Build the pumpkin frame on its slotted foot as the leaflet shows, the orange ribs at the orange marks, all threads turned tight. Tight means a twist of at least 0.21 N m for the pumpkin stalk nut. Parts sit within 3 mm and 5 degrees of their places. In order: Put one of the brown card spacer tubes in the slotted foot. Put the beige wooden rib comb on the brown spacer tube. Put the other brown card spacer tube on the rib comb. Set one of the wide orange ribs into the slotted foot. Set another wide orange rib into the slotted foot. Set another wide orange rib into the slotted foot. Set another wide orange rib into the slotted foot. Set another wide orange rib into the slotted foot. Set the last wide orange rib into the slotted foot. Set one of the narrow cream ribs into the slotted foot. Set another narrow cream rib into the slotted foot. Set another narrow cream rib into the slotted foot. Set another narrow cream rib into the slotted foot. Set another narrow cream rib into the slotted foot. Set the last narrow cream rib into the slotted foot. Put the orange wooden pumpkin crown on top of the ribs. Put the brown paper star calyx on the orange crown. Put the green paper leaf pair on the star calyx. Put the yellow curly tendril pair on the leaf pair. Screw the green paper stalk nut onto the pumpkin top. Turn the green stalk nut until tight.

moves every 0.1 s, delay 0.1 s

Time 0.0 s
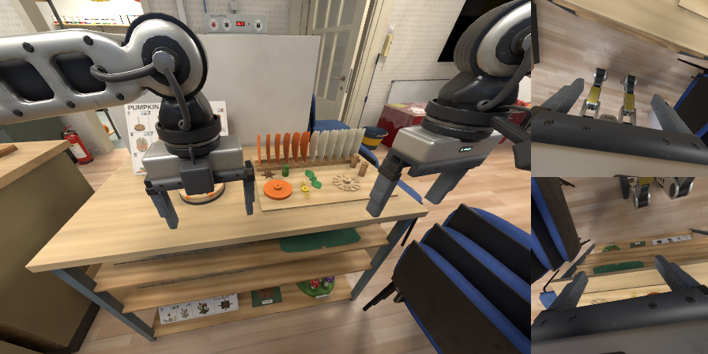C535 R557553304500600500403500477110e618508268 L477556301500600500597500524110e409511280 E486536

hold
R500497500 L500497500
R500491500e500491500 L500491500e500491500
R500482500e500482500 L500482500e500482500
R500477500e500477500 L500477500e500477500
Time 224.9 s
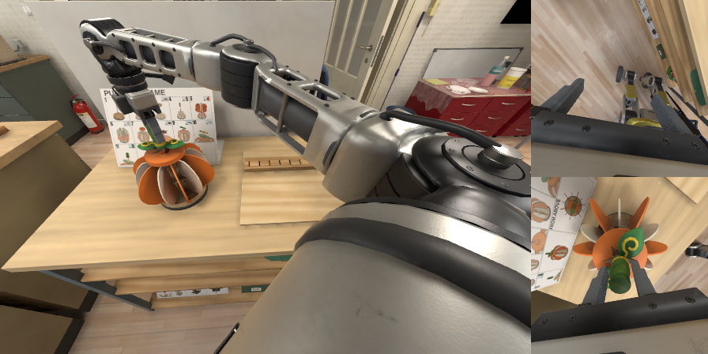C545 R424569358500600500578500438038e491523334 L413553225500600500567500574110e394518158 E452545

R500500500501448500500
R500500500501448500500
R500500500500449500500
R500500500499449500500
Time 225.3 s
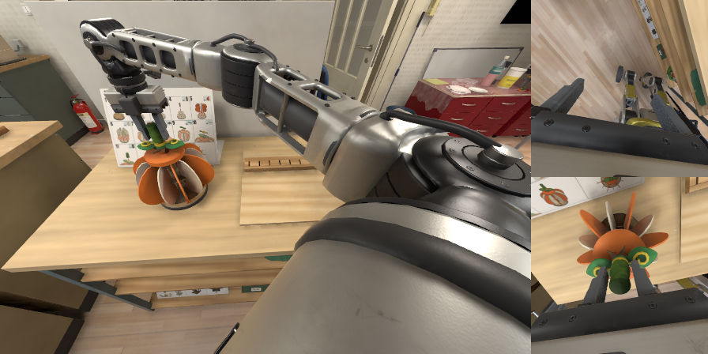C545 R424569358500600501599500511038e491523334 L413553225500600500567500574110e394518158 E452545

R500500500500448500500
R500500500500448500500
R500500500500448500500
R500500500500448500500
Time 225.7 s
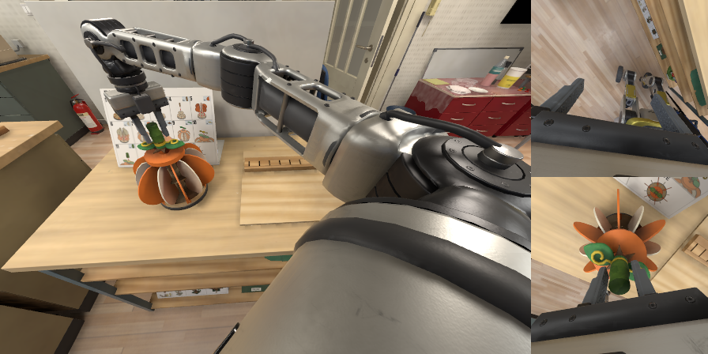C545 R424569358500600499555501583038e491523334 L413553225500600500567500574110e394518158 E452545

R500500500500448500500
R500500500500449500500
R500500500500449500500
R500500500500448500500
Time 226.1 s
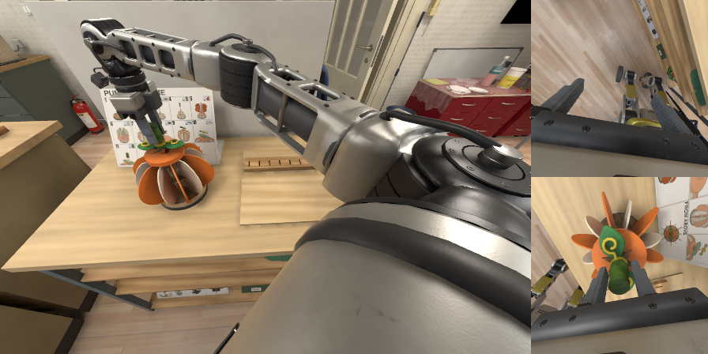C545 R424569358500600499491501600038e491523334 L413553225500600500567500574110e394518158 E452545

R500500500500448500500
R500500500500448500500
R500500500500448500500
R500500500500448500500
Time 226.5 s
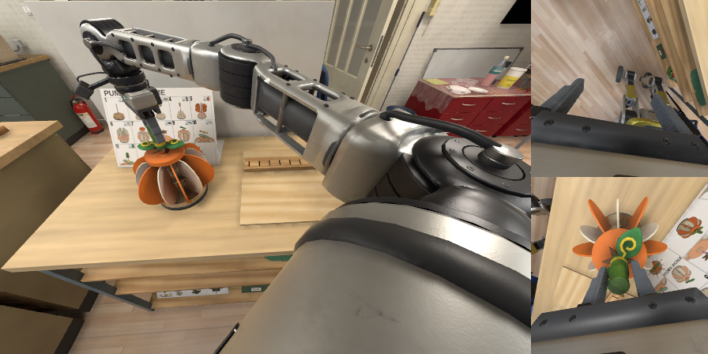C545 R424569358500600500423501564038e491523334 L413553225500600500567500574110e394518158 E452545

R500500500500449500500
R500500500500449500500
R500500501500448500500
R500500501500448500500
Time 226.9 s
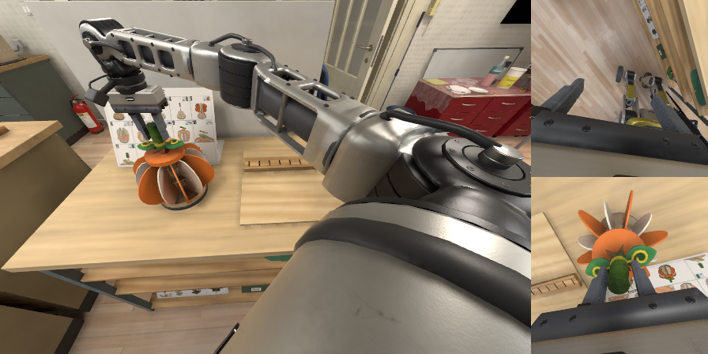C545 R424569358500600500400500491038e491523334 L413553225500600500567500574110e394518158 E452545

R500500500500448500500
R500500500500450500500
R500500500500466500500
R500500500500486500500
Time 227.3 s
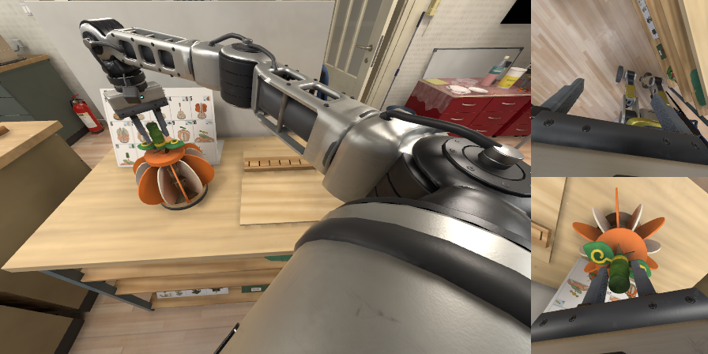C545 R424569358500600500432500427038e491523334 L413553225500600500567500574110e394518158 E452545

hold
R500500500500500500462
hold
hold
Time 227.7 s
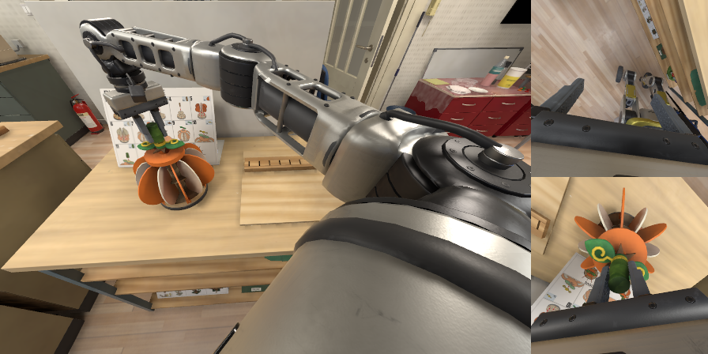C545 R424569358500600500437500422029e491523334 L413553225500600500567500574110e394518158 E452545

hold
R500500500500502500500
R500500500500519500500
R500500500500541500500
R500500500500553500500
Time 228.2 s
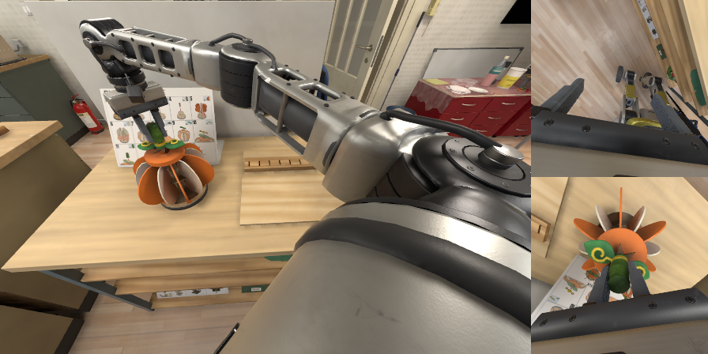C545 R424569358500600500428500430028e491523334 L413553225500600500567500574110e394518158 E452545

R500500500500555500500
R500500499500555500500
R500500499500556500500
R499500499500556500500
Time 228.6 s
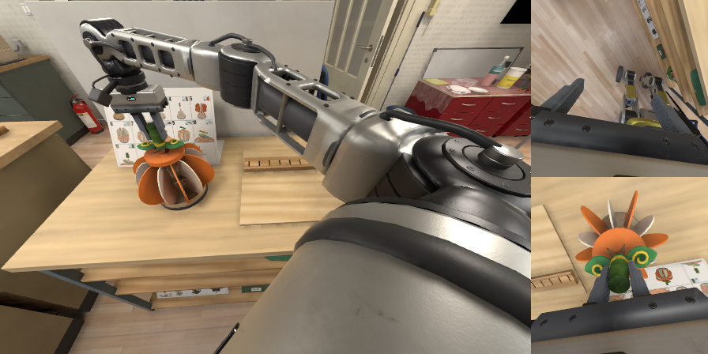C545 R424569358500600500400500504028e491523334 L413553225500600500567500574110e394518158 E452545

R499500499500556500500
R499500499500555500500
R499500500500555500500
R498500500500556500500
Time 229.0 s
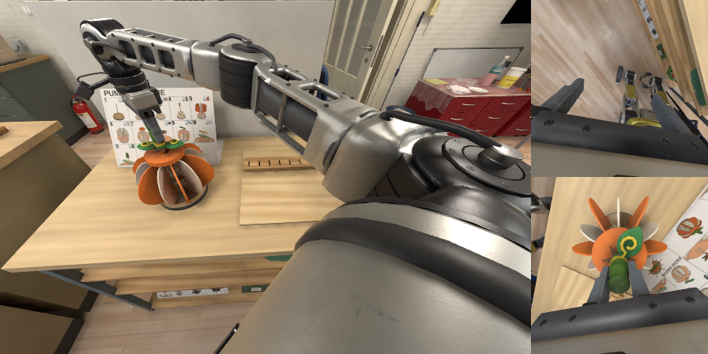C545 R424569358501600500436501577028e491523334 L413553225500600500567500574110e394518158 E452545

R498500500500556501500
R498500500500556501500
R498500500500556501500
R498500501500555501500
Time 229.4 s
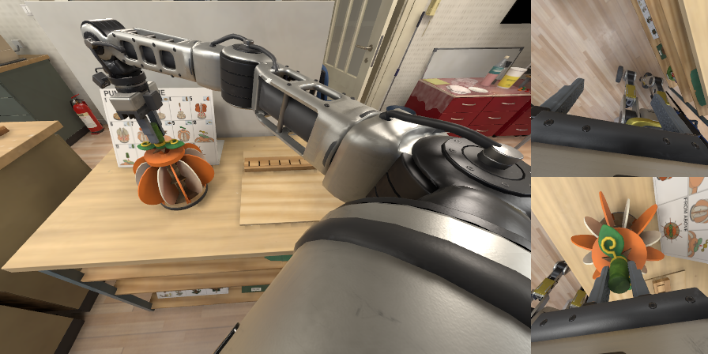C545 R424569358500600499515501599028e491523334 L413553225500600500567500574110e394518158 E452545

R498500501500555501500
R498500501500556501500
R498500501500556501500
R498500502500556501500
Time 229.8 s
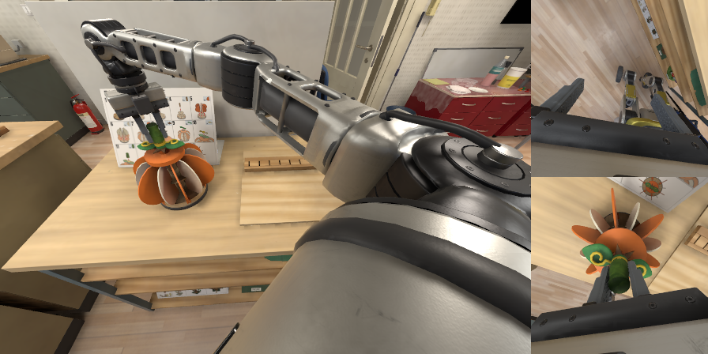C545 R424569358500600499583500556028e491523334 L413553225500600500567500574110e394518158 E452545

R499500502500556500500
R499500502501556500500
R499500502501556501500
R499500502501556501500
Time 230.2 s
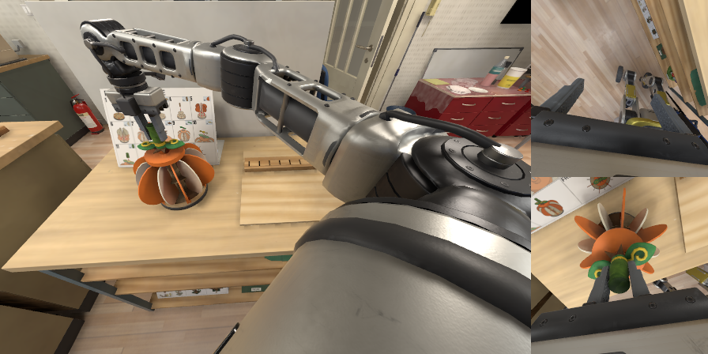C545 R424569358500600500597500475028e491523334 L413553225500600500567500574110e394518158 E452545

R500500502501556500500
R500500502500556500500
R500500501500554500500
R500500501501537500500
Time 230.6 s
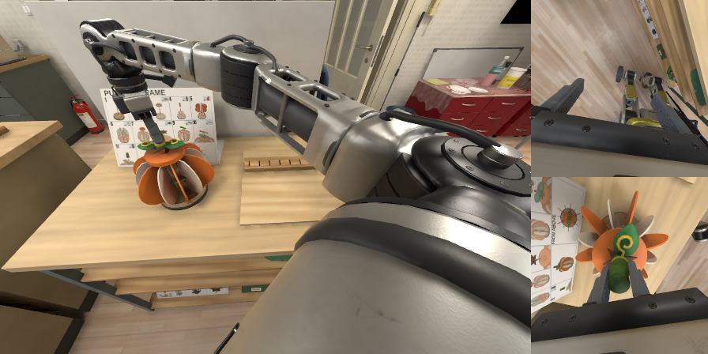C545 R424569358500600500546500411028e491523334 L413553225500600500567500574110e394518158 E452545

R500500501501515500500
hold
hold
hold
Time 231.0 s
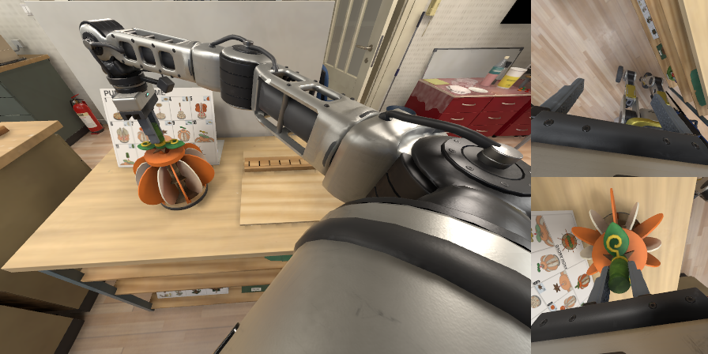C545 R424569358500600500515500401028e491523334 L413553225500600500567500574110e394518158 E452545

hold
R501500501
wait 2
R501500502501500500510
hold
R501500501
R500500499500500500500
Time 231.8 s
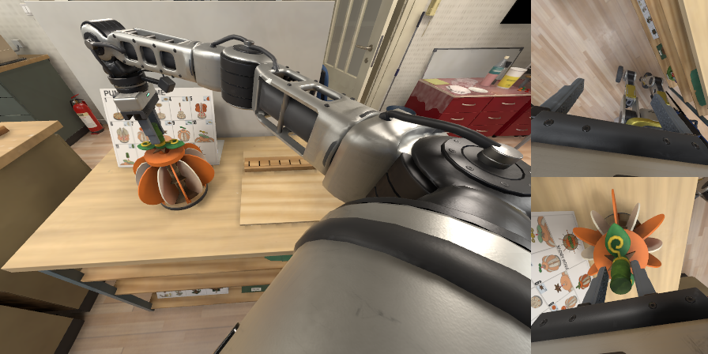C545 R424569359500600501515501401038e491523334 L413553225500600500567500574110e394518158 E452545

R499500500500491500500
R499500500500470500500
R500500500500452500500
R500500500500446500500
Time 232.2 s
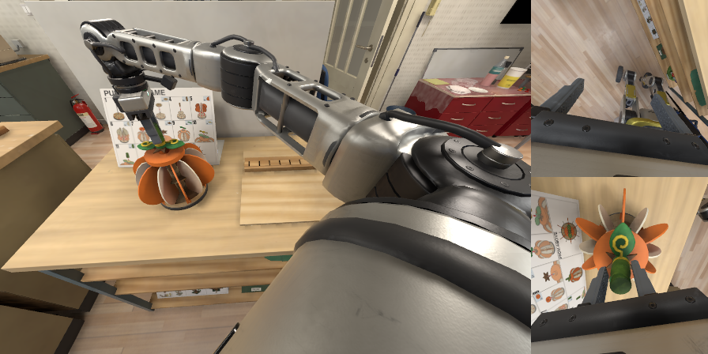C545 R424569359500600501543501410038e491523334 L413553225500600500567500574110e394518158 E452545

R500500500500445500500
R500500499500444500500
R500500500500444500500
R500500500500444500500
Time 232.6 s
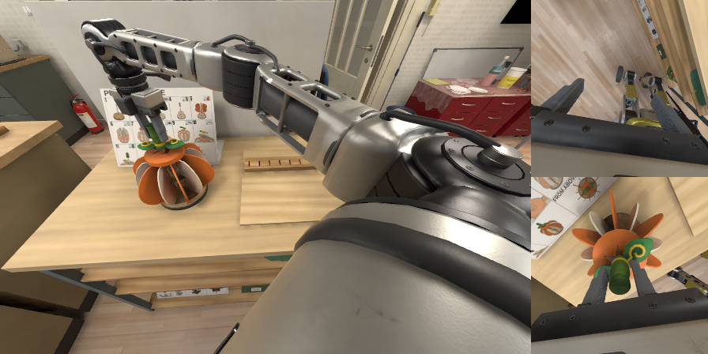C545 R424569358499600500596501472038e492523334 L413553225500600500567500574110e394518158 E452545

R500500500500445500500
R500500500500445500500
R500500500500444500500
R500500500500444500500
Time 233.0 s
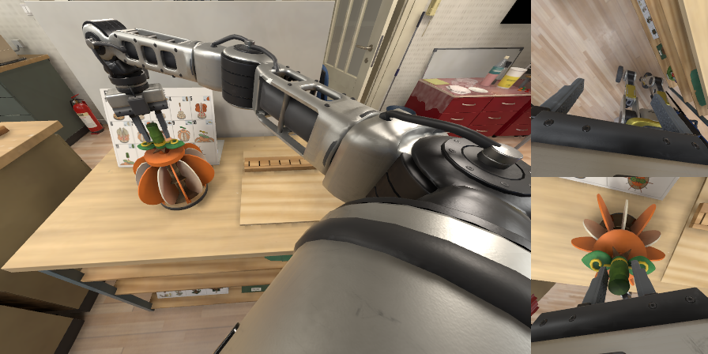C545 R424569359499600499585501552038e491523334 L413553225500600500567500574110e394518158 E452545

R500500500501445500500
R500500500500445500500
R500500500500444500500
R500500500500444500500
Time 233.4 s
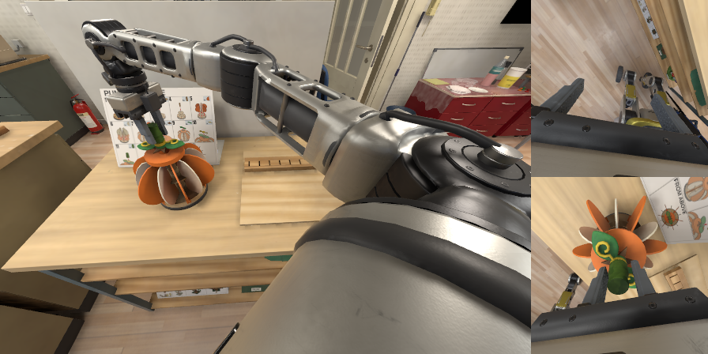C545 R424569359500600499519501598038e491523334 L413553225500600500567500574110e394518158 E452545

R500500500500444500500
R500500500500445500500
R500500500500445500500
R500500500500444500500
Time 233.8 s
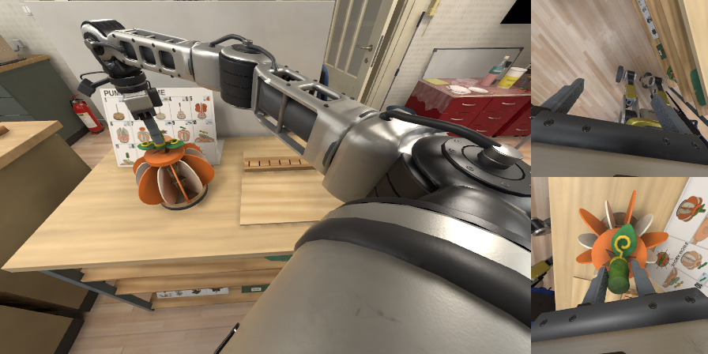C545 R424569358500600500439501580038e491523334 L413553225500600500567500574110e394518158 E452545

R500500500500444500500
R500500500500445500500
R500500500500445500500
R500500500500444500500
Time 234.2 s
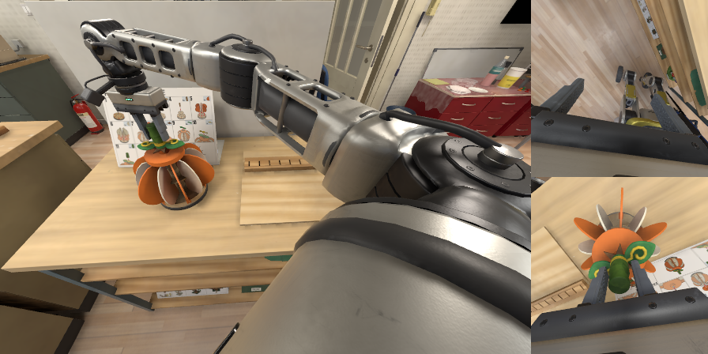C545 R424569358501600500400501508038e491523334 L413553225500600500567500574110e394518158 E452545

R500500500500444500500
R500500501500445500500
R500500500500453500500
R500500500500474500500
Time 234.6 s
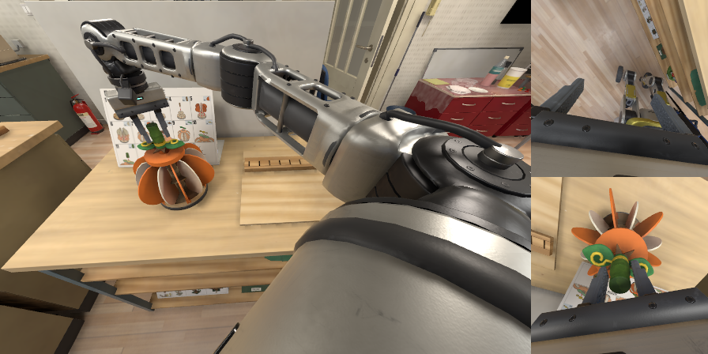C545 R424569359500600500426500433038e491523334 L413553225500600500567500574110e394518158 E452545

hold
hold
R500500500500500499462
hold
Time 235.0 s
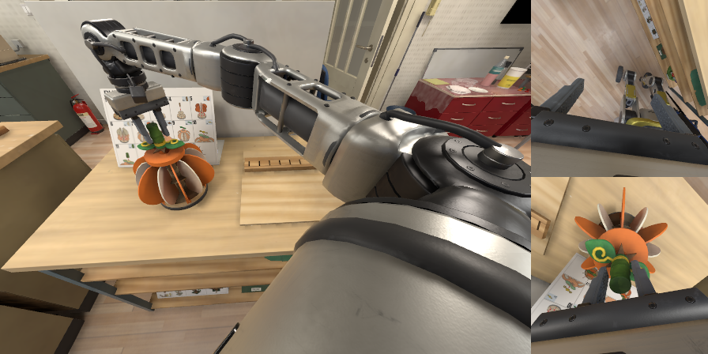C545 R424569359500600500436500423036e491523334 L413553225500600500567500574110e394518158 E452545

hold
hold
R501500501500510500500
R501500501500531500500
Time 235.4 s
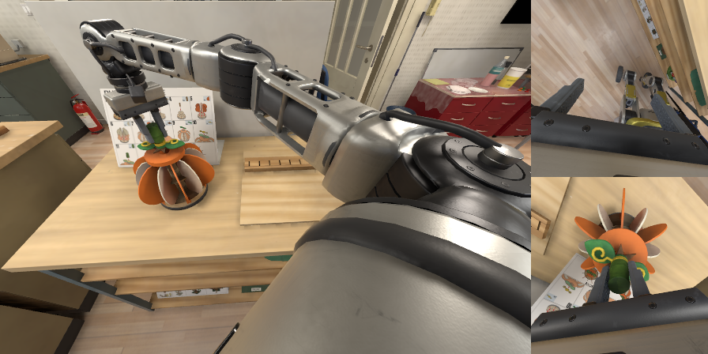C545 R424569358501600500435500424029e491523334 L413553225500600500567500574110e394518158 E452545

R501500501500548500500
R501500501500555500500
R501500500500556500500
R500500500500556500500
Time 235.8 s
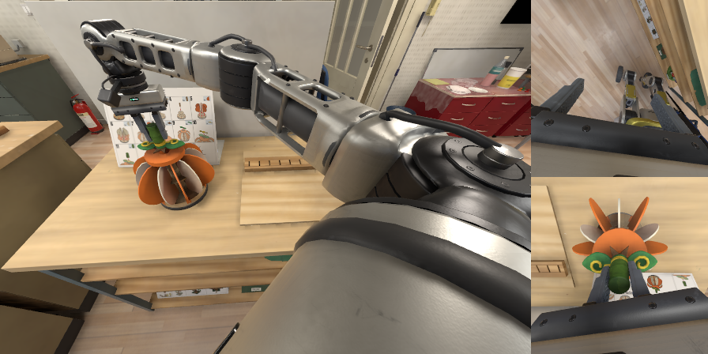C545 R424569358501600500400501494029e491523334 L413553225500600500567500574110e394518158 E452545

R500500500500556500500
R500500500500556500500
R500500500500556500500
R500500500500556500500
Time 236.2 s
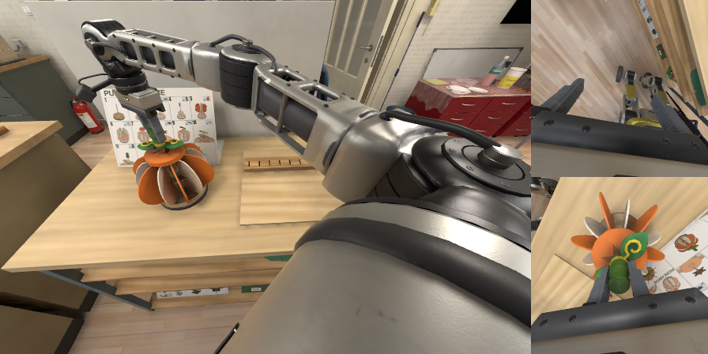C545 R424569358500600499422501562029e491523334 L413553225500600500567500574110e394518158 E452545

R500500501500556500500
R499500501500556500500
R499500501500556500500
R499500501500555500500
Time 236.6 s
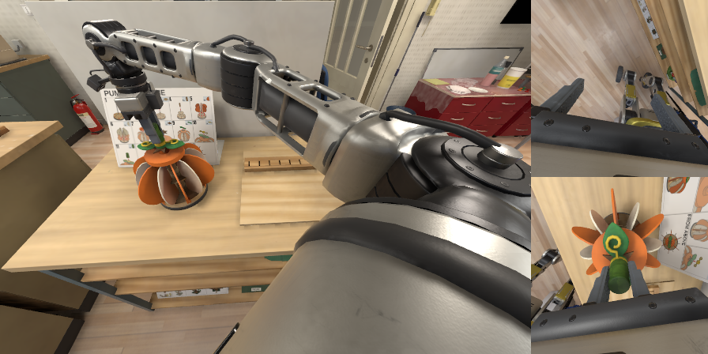C545 R424569358500600499494501600029e491523334 L413553225500600500567500574110e394518159 E452545

R499500501500555500500
R499500501500556500500
R499500502500556500500
R499500502500556500500
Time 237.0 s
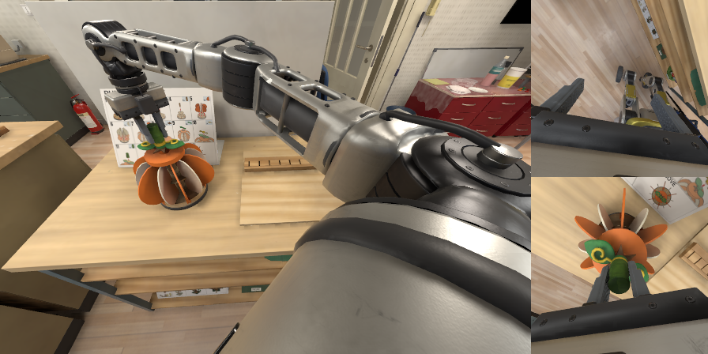C545 R424569358500600500570501571029e491523335 L413553225500600500567500574110e394518159 E452545

R499500502500556500500
R500500502500556500500
R500500502500556500500
R500500502500556500500
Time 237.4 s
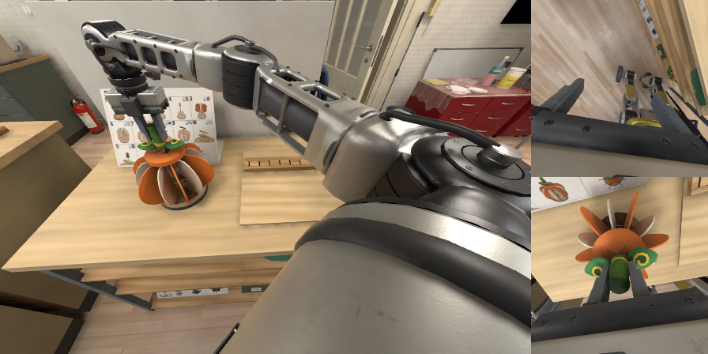C545 R424569358500600500600500496029e491524335 L413553225500600500567500574110e394518159 E452545

R500500502500556500500
R500500502500556500500
R500500502500556500500
R501500502500556500500
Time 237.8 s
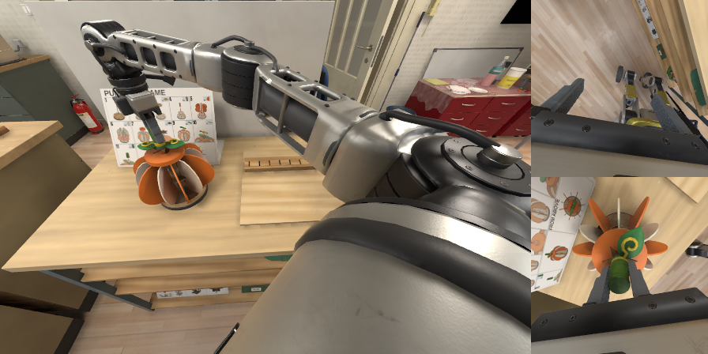C545 R424569358500600500564500423029e491524334 L413553225500600500567500574110e394518159 E452545

R501500502500547500500
R501500502500526500500
hold
hold
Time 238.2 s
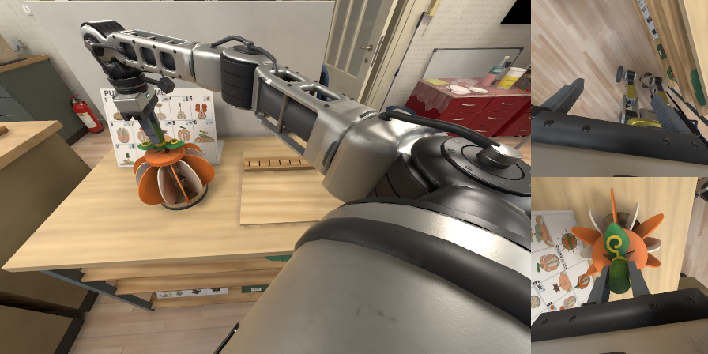C545 R424569358500600500515500401029e491524334 L413553225500600500567500574110e394518159 E452545

R500500500
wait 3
R500500500500500500510
hold
hold
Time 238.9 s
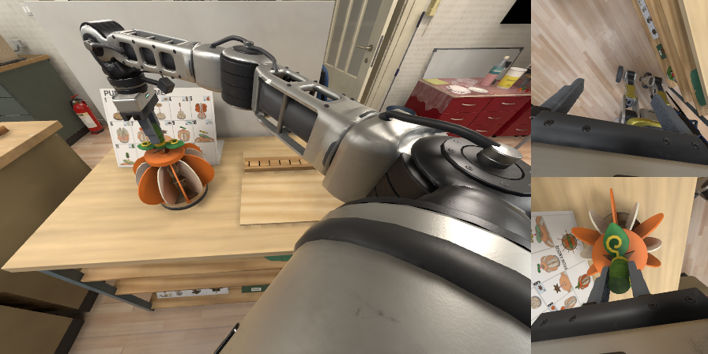C545 R424569358500600500514500401030e491524334 L413553225500600500567500574110e394518158 E452545

R500500500
hold
R500500501500486500500
R501500501500465500500
R501500501500453500500
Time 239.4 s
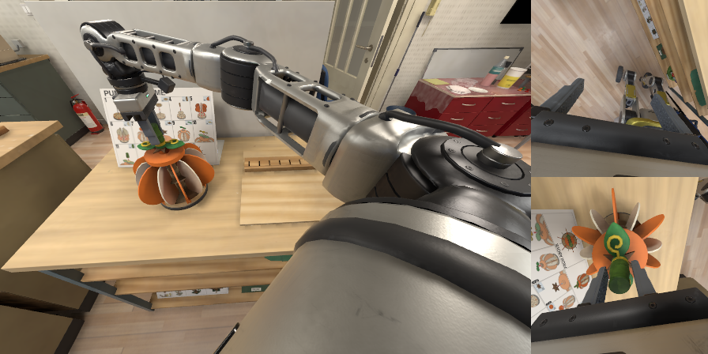C545 R424569358500600500522500403039e491524334 L413553225500600500567500574110e394518158 E452545

R500500500500449500500
R500500500500448500500
R500500500500448500500
R500500500500449500500
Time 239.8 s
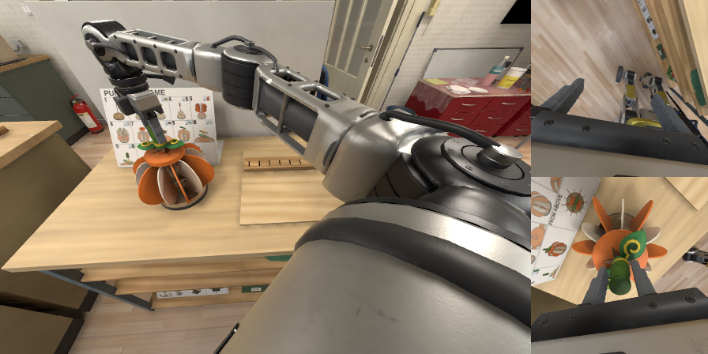C545 R424569359500600500582500443039e491524334 L413553225500600500567500574110e394518158 E452545

R500500500500449500500
R500500500500448500500
R500500500500448500500
R500500500500448500500
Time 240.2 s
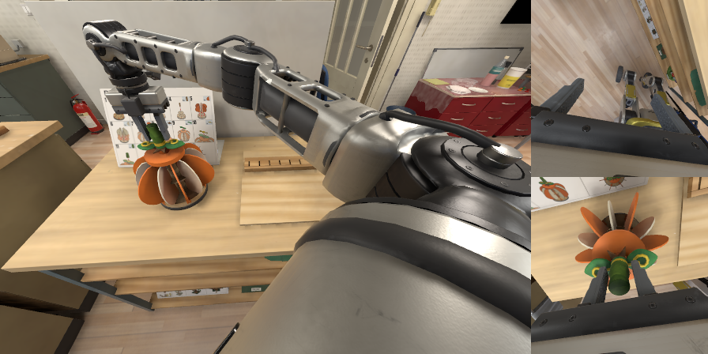C545 R424569359500600500599500517039e491524334 L413553225500600500567500574110e394518158 E452545

R500500500500449501500
R499500500500449501500
R500500500500448500500
R500500499501448500500
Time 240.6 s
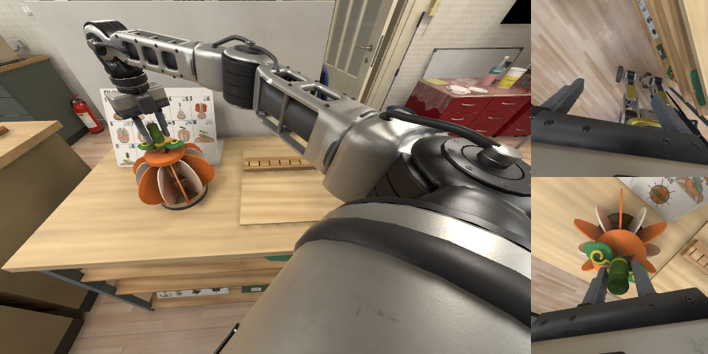C545 R424569359499600499558501581039e491524334 L413553225500600500567500574110e394518158 E452545

R500500500501448500500
R500500501500449500500
R500500500500449500500
R500500499500448500500
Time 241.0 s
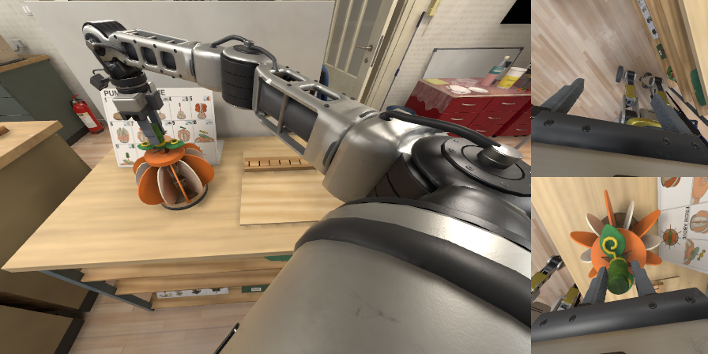C545 R424569359500600499484501599039e491523334 L413553225500600500567500574110e394518158 E452545

R500500500500448500500
R500500500500449500500
R500500500500449500500
R500500500500448500500
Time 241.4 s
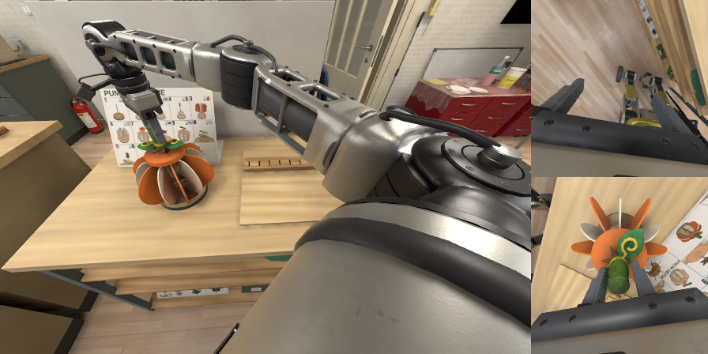C545 R424569358500600499420500559039e491523334 L413553225500600500567500574110e394518158 E452545

R500500500500448500500
R500500500500448500500
R500500501500449500500
R500500501500449500500
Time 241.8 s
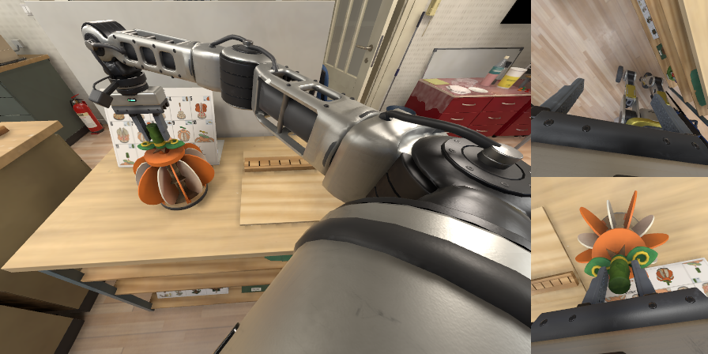C545 R424569358500600500401500485039e491523334 L413553225500600500567500574110e394518158 E452545

R500500500501448500500
R500500499501462500500
R500500500500483500500
hold
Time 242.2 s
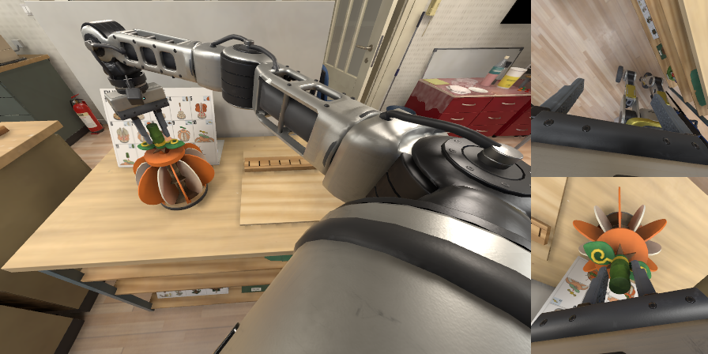C545 R424569358500600501434501425039e491523334 L413553225500600500567500574110e394518158 E452545

R500500500500500499461
hold
R500499500500500500500
hold
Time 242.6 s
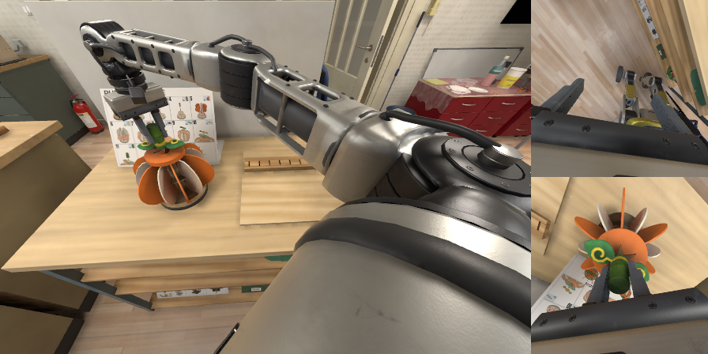C545 R424569358501600500436501423029e491523334 L413553225500600500567500574110e394518158 E452545

hold
R501500501500515500500
R501500501500537500500
R501500501500552500500
